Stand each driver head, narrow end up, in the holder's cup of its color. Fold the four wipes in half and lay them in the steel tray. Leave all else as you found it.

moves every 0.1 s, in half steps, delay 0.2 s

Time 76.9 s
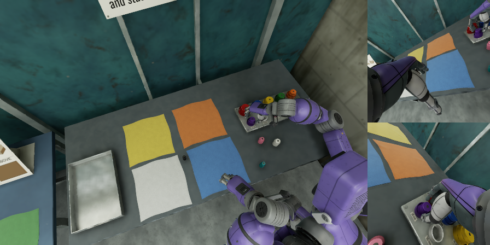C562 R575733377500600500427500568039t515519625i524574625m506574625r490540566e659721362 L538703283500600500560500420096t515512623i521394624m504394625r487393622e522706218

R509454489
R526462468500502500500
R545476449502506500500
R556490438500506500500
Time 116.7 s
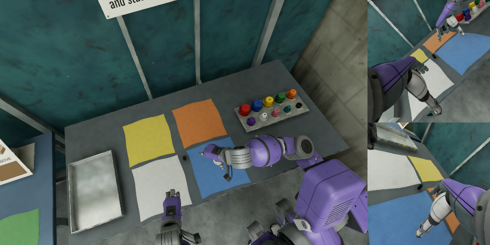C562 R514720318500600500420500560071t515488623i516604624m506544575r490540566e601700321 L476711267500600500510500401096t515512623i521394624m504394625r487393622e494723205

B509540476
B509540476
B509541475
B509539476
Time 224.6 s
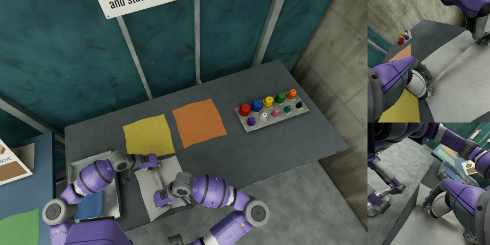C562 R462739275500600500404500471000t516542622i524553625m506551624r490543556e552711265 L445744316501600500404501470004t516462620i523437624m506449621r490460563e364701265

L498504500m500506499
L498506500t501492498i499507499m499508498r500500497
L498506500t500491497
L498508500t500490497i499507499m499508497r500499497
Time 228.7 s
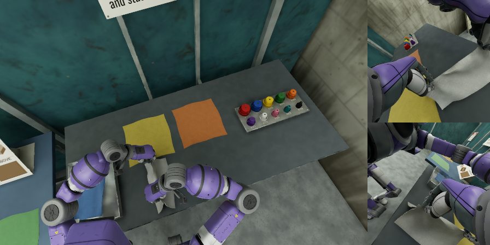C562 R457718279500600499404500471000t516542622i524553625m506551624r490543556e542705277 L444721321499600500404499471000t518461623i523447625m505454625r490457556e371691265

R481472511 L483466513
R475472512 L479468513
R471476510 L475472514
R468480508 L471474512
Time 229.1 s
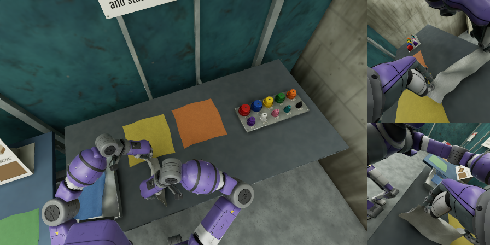C562 R453712282500600500404500470000t516542622i524553625m506551624r490543556e536702281 L440714323499600500404499471000t518461622i523447625m505454625r490457556e373688265

R468484506e473482518 L466480508e498494498
R466486506 L464482506e492492495
R464488506 L462486507e487490491
R462488505 L460486507
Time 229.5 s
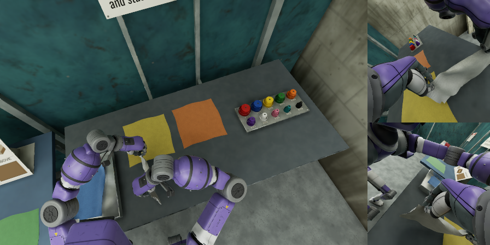C562 R446708283500600500404500470000t516542622i524553625m506551624r490543556e530699285 L434710325499600500404499471000t518461622i523447625m505454625r490457556e372687264

R464492504 L460494505
R464492504 L462492505
R464492504 L462490505
R464492504 L464490504
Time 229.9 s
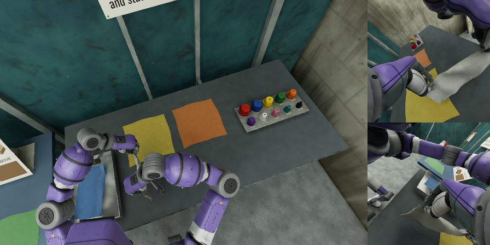C562 R439706284500600500404500470000t516542622i524553625m506551624r490543556e523696289 L426707326499600500404500470000t518461623i523447625m505454625r490457556e369686263

R468492504 L466492504
R474494502 L472494502
R480494501 L478494501
R486496501 L484496503
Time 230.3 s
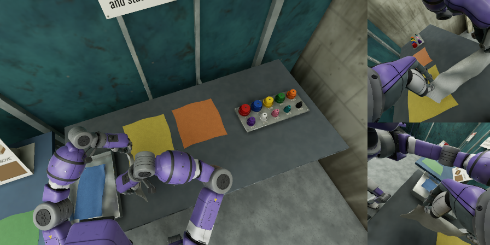C562 R432704285500600500404500470000t516542622i524553625m506551624r490543556e517694292 L419705327499600500404500471000t518461623i523447625m505454625r490457556e367686262

R494498502
L500500500
R500500500
hold
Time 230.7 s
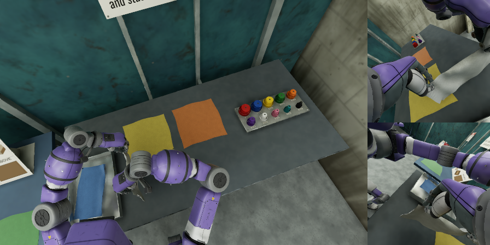C562 R430704285500600500404500471000t516542622i524553625m506551624r490543556e515693292 L417705328499600500404499471000t518461622i523447625m505454625r490457556e367686262

hold
hold
hold
hold
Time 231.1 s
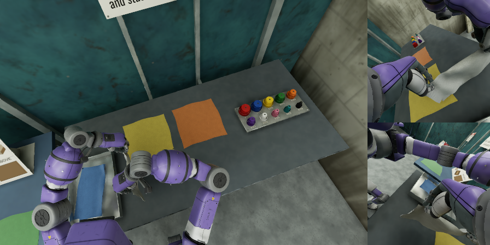C562 R430704285500600500404500471000t516542622i524553625m506551624r490543556e515693292 L417705327499600500404499470000t518461622i523447625m505454625r490457556e367686262

hold
hold
hold
hold
hold
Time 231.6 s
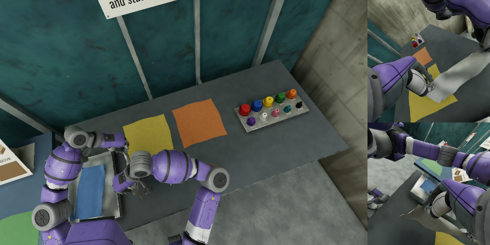C562 R430704285500600500404500470000t516542622i524553625m506551624r490543556e515693292 L417705327499600500404499470000t518461622i523447625m505454625r490457556e367686262

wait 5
R494500498 L494500498
R486500497 L486500497
R476500496 L476500498
R472502496 L470500496
R470502496 L468500494
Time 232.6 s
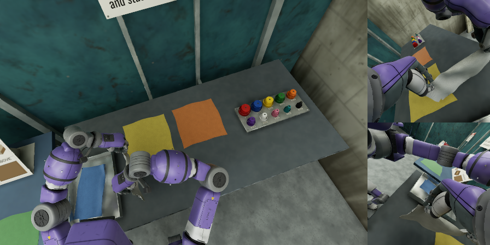C562 R428704285500600500404500471000t516542622i524553625m506551624r490543556e513693293 L415705327499600500404499471000t518461622i523447625m505454625r490457556e366686261

R468502494 L470500494
R468502494 L470500494
R468502494e476490504 L468500494e481496491
R470500494e478488503 L468500494e481496487
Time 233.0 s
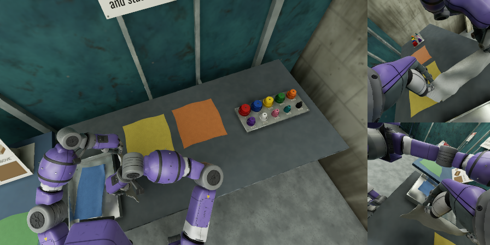C562 R422704284500600500404500470000t516542622i524553625m506551624r490543556e507692295 L409705326499600500404499470000t518461622i523447625m505454625r490457556e361687260

R470500494e476492504 L470498494
R468502494e472492504 L470500494
R468504494 L468502494
R470504494 L468504494
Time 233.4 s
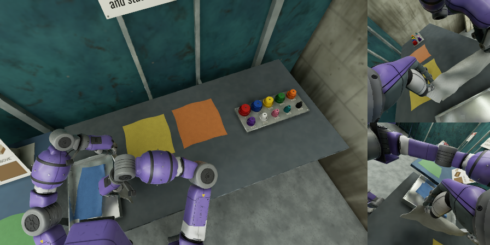C562 R415704283500600500404500471000t516542622i524553625m506551624r490543556e502690295 L402705325499600500404499470000t518461622i523447625m505454625r490457556e357686257

R470506494 L468506494500500498500
R470508494 L472508494
R471512492 L472510494
R471514492 L473514492
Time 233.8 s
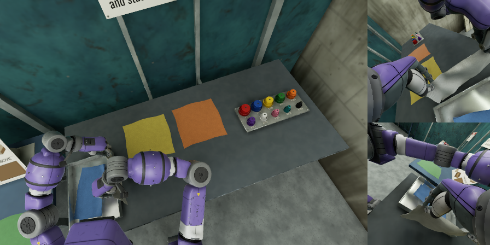C562 R409705281500600500404500470000t516542622i524553625m506551624r490543556e496689296 L395706324500600500404500470000t518461622i523447625m505454625r490457556e353688256

R473516492500500502500 L473516492
R473518492 L473518492
R475518492 L473518492
R476518494 L476518494
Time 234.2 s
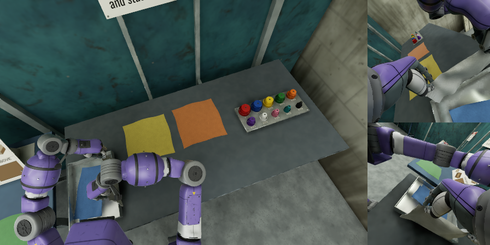C562 R403708280500600500404500471000t516542622i524553625m506551624r490543556e492690297 L390709322500600500404500471000t518461622i523447625m505454625r490457556e349691253

R475518492 L476518494
R475520492e482502501 L475518492
R475520492e482498499 L475518492e479506483
R475518492 L475520492
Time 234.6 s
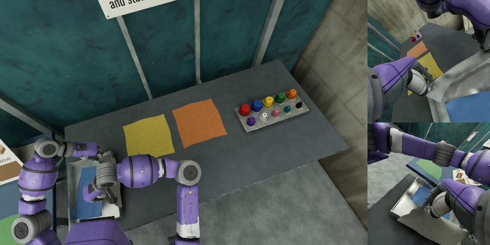C562 R398712278500600500404500471000t516542622i524553625m506551624r490543556e488691298 L385712321500600500404500471000t518461622i523447625m505454625r490457556e345694251

R476518494 L476520494
R476520494 L476522494
R476522494 L476520494
R476522494 L475520492
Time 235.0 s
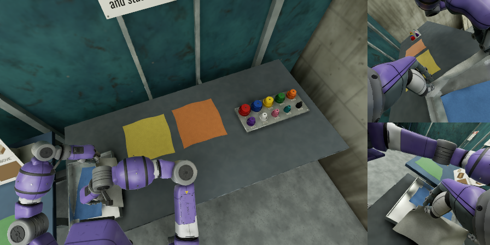C562 R393716277500600500404500471000t516542622i524553625m506551624r490543556e484692298 L379716319500600500404500471000t518461622i523447625m505454625r490457556e341696248

R478520494 L477520492
R477520492 L478522494
R477522492 L478522494
R478522494 L478520494
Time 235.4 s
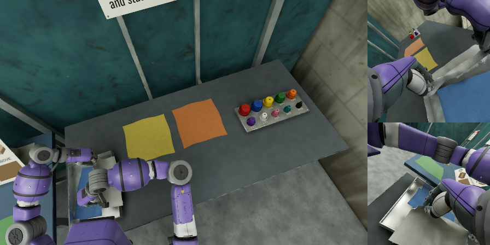C562 R388721275500600500404500471000t516542622i524553625m506551624r490543556e479693298 L375721317500600500404500471000t518461623i523447625m505454625r490457556e338698246

R478520494 L477520492
R475520492 L475522492
R475522492 L475522492
R478522494e480502497 L478520494
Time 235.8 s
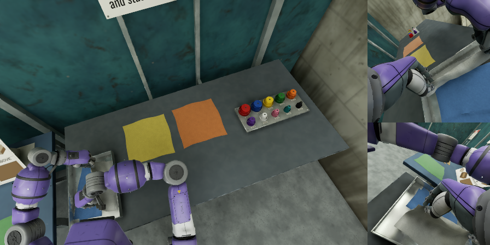C562 R383725274500600500404500470000t516542622i524553625m506551624r490543556e475695298 L370725316500600500404500471000t518461623i523447625m505454625r490457556e335701244

R478520494e482502497 L478520494e489504487
R477520492e480506497 L478522494
R477520492e480508497 L478520494
R476522494e480508497 L478522494
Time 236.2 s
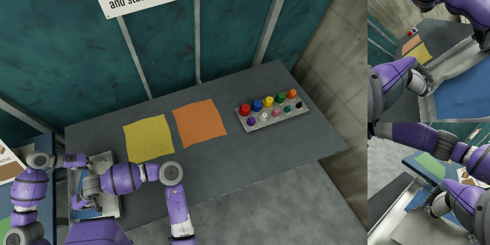C562 R378729272500600500404500471000t516542622i524553625m506551624r490543556e471696297 L365730314500600500404500471000t518461622i523447625m505454625r490457556e333703241

R476520494 L478520494
R478522494 L475522492
R476522494 L475520492
R476520494 L478520494
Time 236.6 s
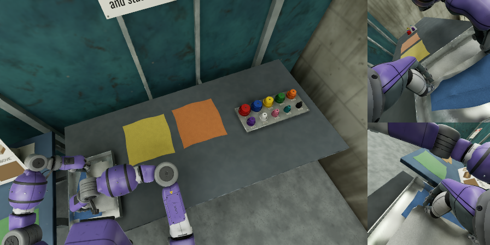C562 R373734271500600500404500470000t516542622i524553625m506551624r490543556e466698297 L360734313500600500404500471000t518461623i523447625m505454625r490457556e331705239

R477520492 L478520494
R481518493 L480518493
R484516495 L484516495
R488512497 L488512497
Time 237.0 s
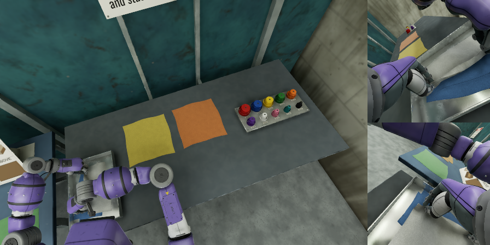C562 R368738269500600500404500470000t516542622i524553625m506551624r490543556e462700296 L355738311500600500404500471000t518461622i523447625m505454625r490457556e329708237

R490508497 L492508497i498509496
L496504498
R498502500
hold
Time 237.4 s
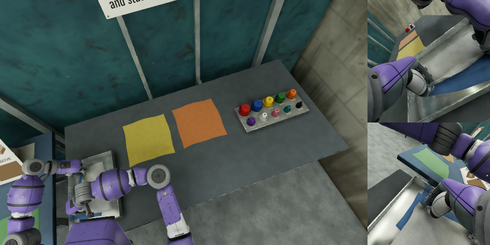C562 R366740268500600500404500470000t516542622i524553625m506551624r490543556e460701295 L353740311500600500404500471000t518461623i523447625m505454625r490457556e328709236

L500500500
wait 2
Rt502514494i497491496m500493496r500500501 Lt499486494i498507497m500507495r500500501
Rt500502499i499501499m500502499r500498504 Lt498497498i499498499m501496498r500501504
Rt500488502i500512500m500513501r500498508 Lt497509501i500489500m501482500r500501505
Rt499483502i500515500m500517501r500499507 Lt496515502i501486501m500480501r500503507
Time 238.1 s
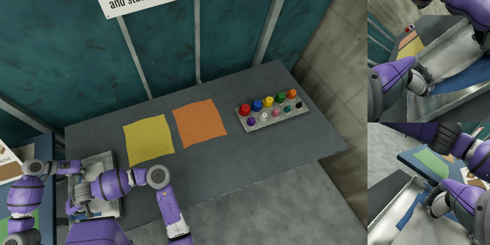C562 R366740268499600500404500471000t516542622i524553625m506551624r490543556e460701295 L353740311500600500404500471000t518460622i523446625m507454625r490457556e328709236

Rt499482502i500514500m500516501r500499506 Lt496517503i501487501m499480501r500502507
Rt499491501i500507500m500507500r500499504 Lt499509502i500494501m499491501r500501505
Rm500502500 Li500498500
Rr500500501 Lm500501500
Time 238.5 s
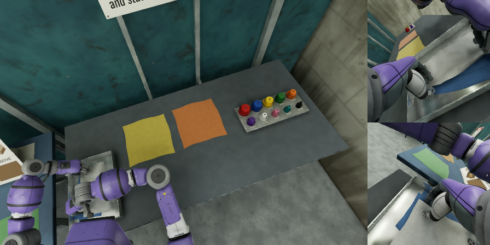C562 R366740268499600500404500471027t515526624i524568625m506568625r490541565e460701295 L353740311500600500404500471027t515474624i524432625m507432625r490460564e328709236

Lt500499500
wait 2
R500492500t500494500i500506500m500506500 L500494500t500505499i500495500m500495500
R502484500t500492500i500508500m500508500 L500486500t500508499i500492500m500491500
R502476500 L502474500t500508500m500492500
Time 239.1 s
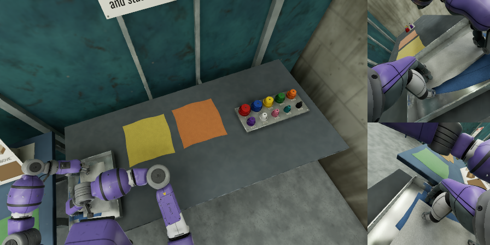C562 R366740268499600500404500471030t515524624i524570625m506570625r490540566e460701295 L353740311500600500404500471030t515475625i524431625m506431625r490460566e328708236

R502470500498500498500 L502468500
R506460502e504476496 L506460504
R512454503e512472497 L512456505
R525458510 L525458510
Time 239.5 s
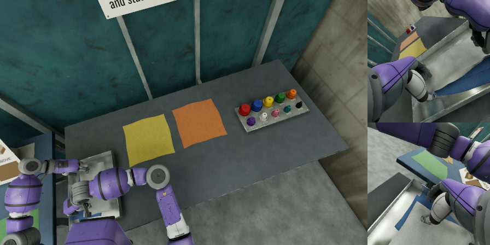C562 R366734268500600499404500470044t514517624i524577625m506577625r490540566e460698295 L353734311500600500404500471045t515483625i524424625m506423625r490460566e329706237

R535470514 L533470514
R541476517 L541478517498500502500
R545482517 L545482519
R545484517 L547484519500500500500
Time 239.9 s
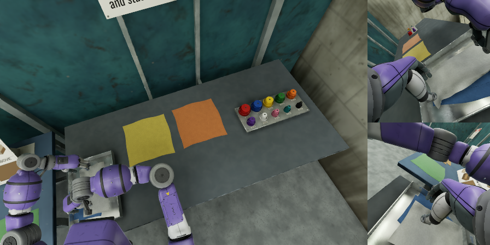C562 R373727271500600499404500471044t514517624i524577625m506577625r490540566e466694296 L360727313500600500404500471045t515484625i524424625m506423625r490460566e333702241

R545486519 L543486519e519486521
R539488517 L539488517e517486515
R533490514e532494504 L533488514
R525492510 L525492510
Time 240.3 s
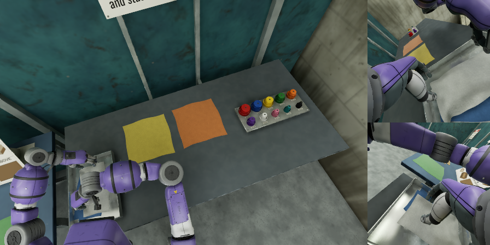C562 R382724275500600499404500471044t514517624i524577625m506577625r490540566e474695298 L369724317500600500404500471045t515484625i524424625m506423625r490460566e337699245

R517492507 L517492507
R508498503 L508498503
hold
hold
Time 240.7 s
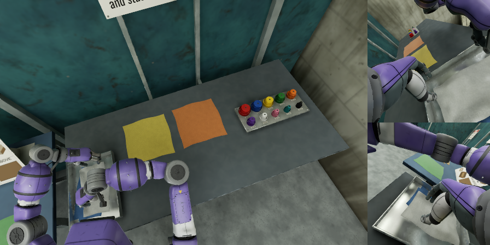C562 R386722276500600499404500471044t514517624i524577625m506577625r490540566e478694298 L373722319500600500404500471045t515484625i524424625m506423625r490460566e339698247

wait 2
B501499500
B503495500
B506490500
B509484500
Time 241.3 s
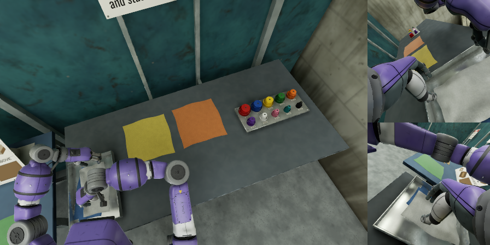C562 R386722277500600499404500471044t514517624i524577625m506577625r490540566e479694299 L373722319500600500404500471045t515484625i524424625m506423625r490460566e340698248

B511478500
R502500500 B514473500
B516470500
B519468500
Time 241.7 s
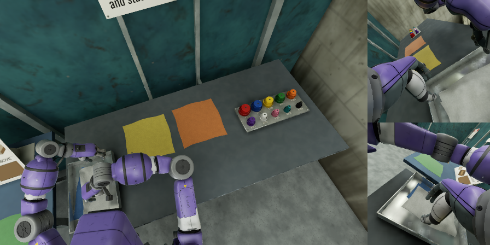C562 R393722284500600499404500470044t514517624i524577625m506577625r490540566e485694305 L380722326500600500404500471045t515484625i524424625m506423625r490460566e346698255

B520465500
B521463500
B521461500
B521462500
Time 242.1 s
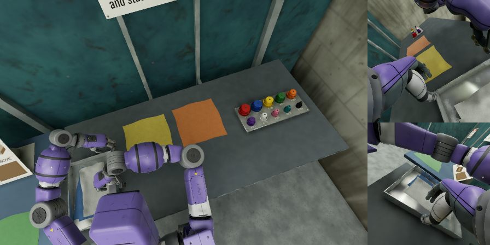C562 R404722296500600499404500470044t514517624i524577625m506577625r490540566e497694317 L391723338500600500404500471045t515484625i524424625m506423625r490460566e357698267

B521463500
B520465500
B517468500
B515471500
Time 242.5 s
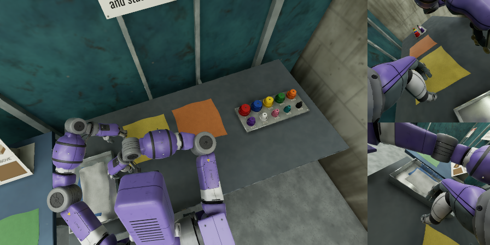C562 R417722309500600499404500471044t514517624i524577625m506577625r490540566e509694330 L403723351500600499404499471045t515484625i524424625m506423625r490460566e370698280

B513476500
B511481500
B508486500
B505491500
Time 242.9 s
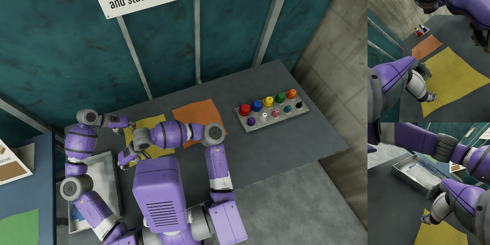C562 R425722317500600499404500471044t514517624i524577625m506577625r490540566e517694339 L412723360500600500404499471045t515484625i524424625m506423625r490460566e378698288

hold
hold
hold
hold
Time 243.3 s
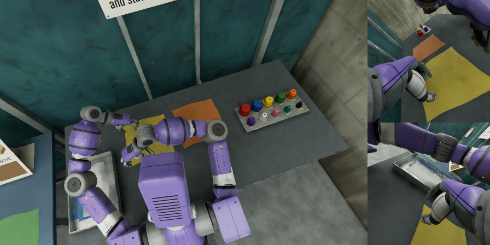C562 R427722319500600499404500471044t514517624i524577625m506577625r490540566e519694341 L413722362500600500404500471045t515484625i524424625m506423625r490460566e380698290

hold
R504504506 L504504506
R509506511 L507506510
R515510519 L513512517
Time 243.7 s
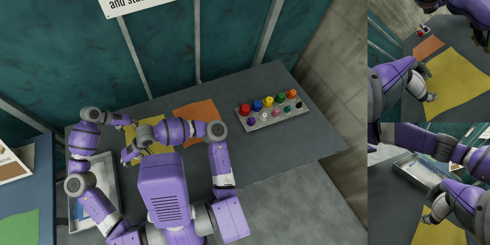C562 R427723319500600499404500470044t514517624i524577625m506577625r490540566e519694341 L414723362500600500404500471045t515484625i524424625m506423625r490460566e380698290

R520514523 L516514523
R524520530 L520520529
R527522536 L524522532
R531522538 L527524536
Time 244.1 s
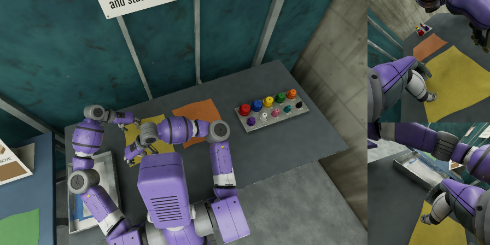C562 R431725324500600499404500470044t514517624i524577625m506577625r490540566e523697342 L417725366500600500404500471045t515484625i524424625m506423625r490460566e384699294

R531522538 L527524536
R531522536502500500500 L524524534
R529526536e532512500 L524526534
R529530536e530516500 L522532533
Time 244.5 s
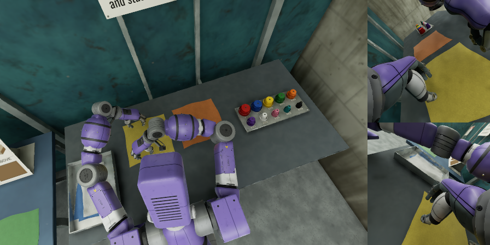C562 R437730332500600499404500471044t514517624i524577625m506577625r490540566e530702343 L422730374500600499404500471045t515484625i524424625m506423625r490460566e391701300

R522534531e526520500 L518536525
R515538519 L511538517
R509534511 L505532510
R504528504 L502524504
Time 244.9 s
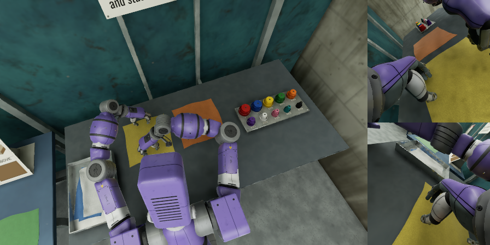C562 R442737338500600500404500471044t514517624i524577625m506577625r490540566e535706343 L426738379500600499404500471045t515484625i524424625m506423625r490460566e397704304

R500520502 L500518500
hold
R500504500 L500504500
hold
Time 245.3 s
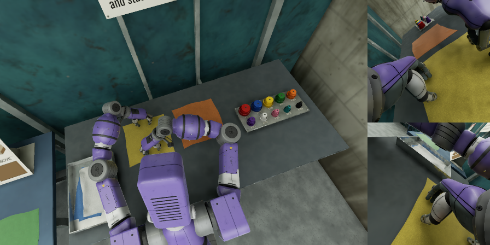C562 R442741339500600500404500471044t514517624i524577625m506577625r490540566e536708343 L426742379500600500404500471045t515484625i524424625m506423625r490460566e397706305

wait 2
R500502500 L500502500
R500508500 L500508500
R500512500 L500512500
R500514500 L500512500
R500512500 L500512500
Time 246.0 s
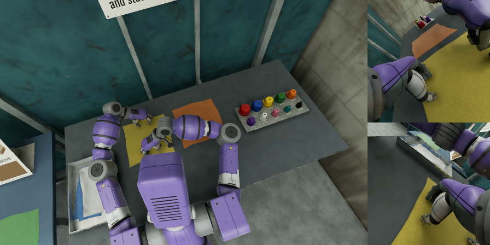C562 R442743338500600500404500471044t514517624i524577625m506577625r490540566e536709343 L426743380500600500404500471045t515484625i524424625m506423625r490460566e397707304

R500512500t501500500 L498512500500500500500
L498510500i500499500
R500510500i500501501
R500508500
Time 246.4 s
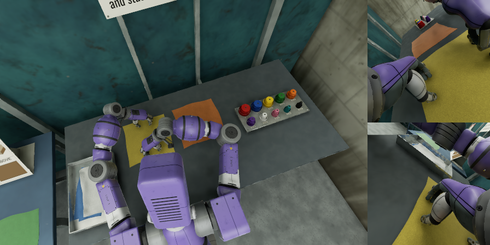C562 R442743338500600500404500471045t514516624i524576625m506576625r490540566e536709343 L426743380500600500404500470045t515484625i524424625m506423625r490460566e396707304

Rm500501501 L498508500t501499500
Li500499501
Rt502501500
Ri500502500
Lt501499499i500498500
Ri500503500
Rt501505500i500496500m500495500 Lt500495500i500505500m500505500
hold
Ri500495500
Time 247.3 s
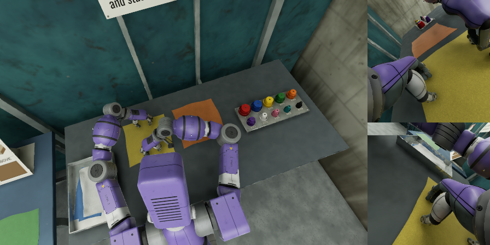C562 R442743338500600500404500471045t514516624i524577625m506577625r490540566e536710343 L426743379500600500404501471044t515483624i524424625m506423625r490460566e396707304

R502508502t501506500i500495500m500499500 Lt500496500i500506500m500505500
Ri500495500 Lt500495500i500502499m500505500
Ri500494500
Rt500506500i500498500 Lt500495500m500505500
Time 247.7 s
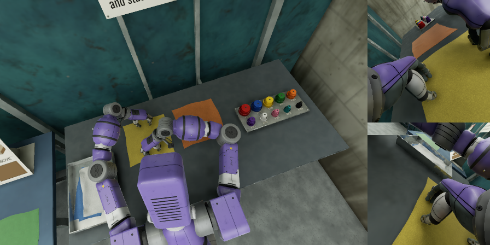C562 R442743338500600500404500471041t515518625i524573626m506575626r490540566e536710343 L426743380501600500404501470038t515480625i524425626m506429625r490460566e396707304

Rt500506500 Lt500495500i500501500m500505500
Rt500506500 Lt500495500i500499500m500505500
Rt500507499i500498499 Lt500494500m500505500
Rt500507499 Lt500498499m500505500
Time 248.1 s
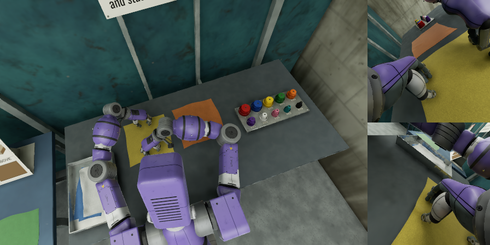C562 R442743338500600500404500471038t515521625i524574626m506575626r490540566e536709343 L426743379500600500404500470031t515477625i524426625m506435625r490460566e396707304

R500508500i500495499m500497499 Lm500506499
Rt501515497i499492499m500493498r500500498 L500508502m500506499
Rt502523494i499488498m500489497r500500497
Rt503525492i499488497m500490497 Lt500494499i500501500m500502499
